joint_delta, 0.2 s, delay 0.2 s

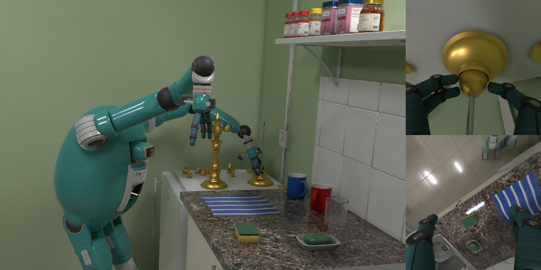R joints 133 5 95 70 74 114 39, 510 -321 367, 0 0 -100, 0 100 0, 126, tips 0 -75 146, 12 74 147, -12 74 147. L joints 95 89 -108 75 -63 36 88, 569 549 51, 46 -2 -89, -2 100 -4, 45, tips 0 32 131, 12 -32 131, -12 -29 131. Torso joints 463. Base. Camera 982 -1772 633, -30 94 -17, 95 31 4

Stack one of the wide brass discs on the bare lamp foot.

R501499499502499500499500 L517538493549472502523518t500510510i500491511m500488510 B500500500
